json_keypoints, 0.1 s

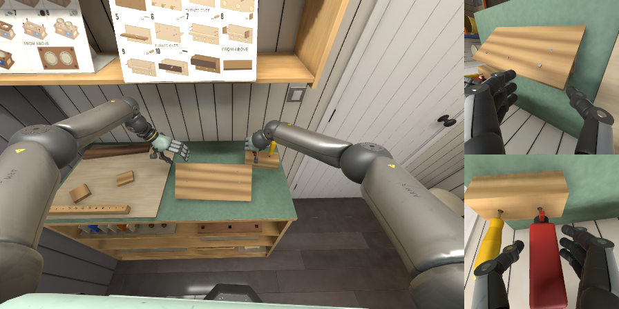R 789 -98 1014, 64 -3 -77, 4 100 0, 60, tips 0 -39 145, 23 41 147, 0 38 147, -23 38 147. L 658 283 1040, 0 -51 -86, 0 86 -51, 83, tips 0 51 145, 23 -50 147, 0 -50 147, -23 -49 147. Base. Head 2 47. Camera 137 5 1643, 68 3 -73, 4 -100 0
{"right": {"points": [711.9, -94.6, 1106.2, 787.0, -137.9, 1014.1, 790.5, -58.0, 1014.1], "thumb": [0.0, -39.3, 144.7], "index": [23.0, 40.7, 146.5], "middle": [0.0, 38.4, 146.9], "ring": [-23.0, 38.5, 147.2]}, "left": {"points": [658.8, 343.5, 1143.6, 658.1, 327.1, 1014.1, 658.5, 238.3, 1066.2], "thumb": [0.0, 51.2, 145.0], "index": [23.0, -49.8, 146.7], "middle": [0.0, -49.5, 146.5], "ring": [-23.0, -49.5, 146.8]}, "base": [0.0, 0.0, 0.000], "head": [0.040, 0.820]}

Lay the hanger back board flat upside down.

{"right": {"points": [712.0, -94.9, 1105.8, 787.0, -140.9, 1013.7, 790.7, -55.6, 1013.6], "thumb": [0.0, -42.6, 144.7], "index": [23.0, 40.6, 146.5], "middle": [0.0, 40.2, 146.9], "ring": [-23.0, 40.4, 147.1]}, "left": {"points": [659.0, 343.4, 1143.6, 658.3, 327.5, 1013.8, 658.7, 237.7, 1066.5], "thumb": [0.0, 51.2, 144.9], "index": [23.0, -49.4, 146.6], "middle": [0.0, -49.5, 146.4], "ring": [-23.0, -49.5, 146.7]}, "head": [0.038, 0.820]}
